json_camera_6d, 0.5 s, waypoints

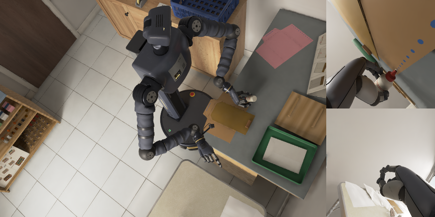R 299 307 1530, 48 83 28, 9 27 -96, 0, tips 33 78 94, 29 110 121, 6 40 64, -10 38 59, -22 37 55. L 539 -58 1657, 100 3 -3, 3 -100 2, 33, tips 14 -20 124, 23 -68 125, 6 -68 125, -10 -43 56, -22 -42 51. Base. Camera 2454, -25 -35 -90
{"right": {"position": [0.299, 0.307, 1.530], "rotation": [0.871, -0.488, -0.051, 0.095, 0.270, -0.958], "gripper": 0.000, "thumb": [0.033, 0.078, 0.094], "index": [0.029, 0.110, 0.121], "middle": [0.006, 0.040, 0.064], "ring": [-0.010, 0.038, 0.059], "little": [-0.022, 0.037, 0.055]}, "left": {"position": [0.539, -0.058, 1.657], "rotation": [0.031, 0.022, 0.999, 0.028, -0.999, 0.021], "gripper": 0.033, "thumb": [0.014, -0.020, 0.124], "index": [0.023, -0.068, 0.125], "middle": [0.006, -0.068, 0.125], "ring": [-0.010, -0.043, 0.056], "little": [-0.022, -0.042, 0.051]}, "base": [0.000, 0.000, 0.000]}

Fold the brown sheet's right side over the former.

{"right": {"position": [0.300, 0.308, 1.529], "rotation": [0.872, -0.488, -0.050, 0.097, 0.270, -0.958], "gripper": 0.000, "thumb": [0.033, 0.078, 0.094], "index": [0.029, 0.110, 0.121], "middle": [0.006, 0.040, 0.064], "ring": [-0.010, 0.038, 0.059], "little": [-0.021, 0.036, 0.056]}, "left": {"position": [0.514, -0.070, 1.668], "rotation": [0.033, 0.023, 0.999, 0.027, -0.999, 0.022], "gripper": 0.019, "thumb": [0.015, -0.032, 0.122], "index": [0.023, -0.063, 0.124], "middle": [0.006, -0.062, 0.123], "ring": [-0.010, -0.044, 0.056], "little": [-0.021, -0.041, 0.051]}, "base": [0.000, 0.000, 0.000]}
